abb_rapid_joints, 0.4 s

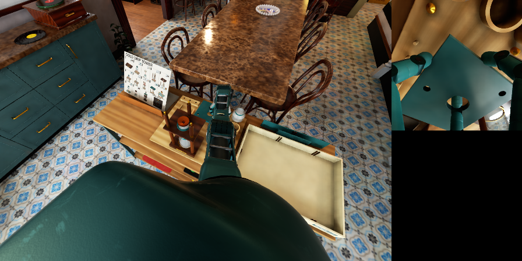R joints -27 51 36 -8 -48 -168, 631 274 134, -1 0 -100, -95 -32 1, 78, tips 0 -46 152, 40 23 152, -42 24 152. Torso joints 748. Base. Head 38 59. Camera 84 42 847, 41 32 -85, 62 -79 0
MoveAbsJ [-27.5,50.9,36.1,-7.8,-47.9,-167.7], vmax, fine, tool0;
g_MoveTo 77.7;
Set_thumb [0.0,-46.1,151.9];
Set_index [40.4,23.3,151.9];
Set_middle [-42.1,24.3,152.2];
Set_torso [747.7];
Set_base [0.0,0.0,0.0];
Set_head [38.1,58.6];

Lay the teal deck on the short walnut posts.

MoveAbsJ [-27.4,51.0,35.0,-7.7,-46.9,-167.7], vmax, fine, tool0;
g_MoveTo 63.1;
Set_thumb [0.0,-14.2,141.6];
Set_index [1.4,2.8,135.9];
Set_middle [-1.5,0.6,134.6];
Set_torso [787.5];
